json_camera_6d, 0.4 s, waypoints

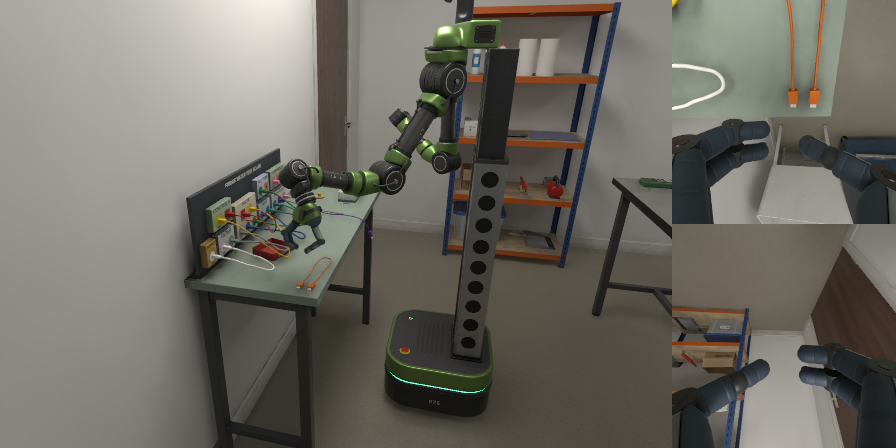R 382 -400 2313, 2 52 86, -100 -2 4, 26, tips 0 -22 129, 12 21 130, -12 21 131. L -109 84 1317, -20 97 16, 89 25 -37, 26, tips 0 22 130, 12 -21 130, -12 -21 130. Base. Camera 1544, 0 -93 -37
{"right": {"position": [0.382, -0.400, 2.313], "rotation": [-0.036, 0.856, -0.516, -0.999, -0.019, 0.039], "gripper": 0.026, "thumb": [0.000, -0.022, 0.129], "index": [0.012, 0.021, 0.130], "middle": [-0.012, 0.021, 0.131]}, "left": {"position": [-0.109, 0.084, 1.317], "rotation": [0.403, -0.070, 0.913, 0.892, 0.251, -0.375], "gripper": 0.026, "thumb": [0.000, 0.022, 0.130], "index": [0.012, -0.021, 0.130], "middle": [-0.012, -0.021, 0.130]}, "base": [0.000, 0.000, 0.000]}

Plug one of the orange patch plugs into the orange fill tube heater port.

{"right": {"position": [0.380, -0.401, 2.308], "rotation": [-0.035, 0.859, -0.511, -0.999, -0.017, 0.040], "gripper": 0.026, "thumb": [0.000, -0.022, 0.129], "index": [0.012, 0.021, 0.130], "middle": [-0.012, 0.021, 0.131]}, "left": {"position": [-0.111, 0.088, 1.314], "rotation": [0.403, -0.076, 0.912, 0.893, 0.251, -0.374], "gripper": 0.027, "thumb": [0.000, 0.022, 0.130], "index": [0.012, -0.021, 0.130], "middle": [-0.012, -0.022, 0.130]}, "base": [0.000, 0.002, 0.000]}
